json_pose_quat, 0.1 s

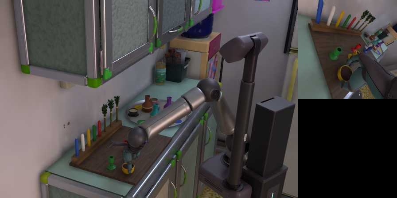R 254 479 45, -1 0 -100, 91 -42 -1, 48, tips 15 14 124, 24 77 125, 6 76 125, -10 41 57, -22 41 52. Base. Camera -867 1236 976, 72 -55 -41, -60 -80 3
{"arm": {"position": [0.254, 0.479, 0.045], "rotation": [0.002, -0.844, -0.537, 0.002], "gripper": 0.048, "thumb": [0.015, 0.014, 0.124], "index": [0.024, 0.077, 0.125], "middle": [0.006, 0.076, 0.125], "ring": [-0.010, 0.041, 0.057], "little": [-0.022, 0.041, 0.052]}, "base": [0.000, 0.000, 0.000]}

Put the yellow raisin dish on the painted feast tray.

{"arm": {"position": [0.259, 0.460, 0.072], "gripper": 0.033, "thumb": [0.016, 0.027, 0.123], "index": [0.024, 0.070, 0.124], "middle": [0.006, 0.070, 0.123], "little": [-0.021, 0.041, 0.052]}}
